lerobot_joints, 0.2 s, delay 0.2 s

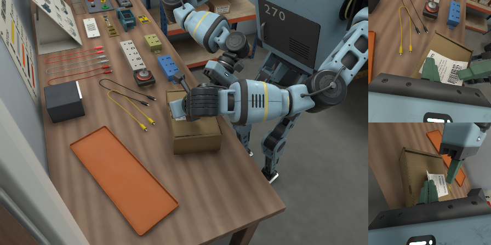R joints 95 15 -95 111 -164 83 29, 517 40 111, 78 19 -60, 62 -38 69, 0. L joints 90 13 -61 54 -79 79 -73, 597 7 110, -18 -69 -70, -97 25 0, 0. Torso joints 434. Base. Camera 1001 511 729, -44 -52 -73, -78 63 2
{"right_j1.pos": 95.1, "right_j2.pos": 14.6, "right_j3.pos": -95.4, "right_j4.pos": 110.7, "right_j5.pos": -163.6, "right_j6.pos": 83.1, "right_j7.pos": 29.4, "right_grip.pos": 0, "left_j1.pos": 90.4, "left_j2.pos": 13.0, "left_j3.pos": -61.2, "left_j4.pos": 53.9, "left_j5.pos": -78.8, "left_j6.pos": 79.0, "left_j7.pos": -73.2, "left_grip.pos": 0, "t1.pos": 433.6, "forward.pos": 0.0, "left.pos": 0.0, "turn_left.pos": 0.0}

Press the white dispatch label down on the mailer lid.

{"right_j1.pos": 96.7, "right_j2.pos": 14.2, "right_j3.pos": -98.3, "right_j4.pos": 110.1, "right_j5.pos": -163.4, "right_j6.pos": 81.9, "right_j7.pos": 32.1, "right_grip.pos": 0, "left_j1.pos": 88.9, "left_j2.pos": 12.2, "left_j3.pos": -61.7, "left_j4.pos": 53.3, "left_j5.pos": -79.4, "left_j6.pos": 77.5, "left_j7.pos": -74.2, "left_grip.pos": 0, "t1.pos": 433.0, "forward.pos": 0.1, "left.pos": 0.2, "turn_left.pos": 0.0}
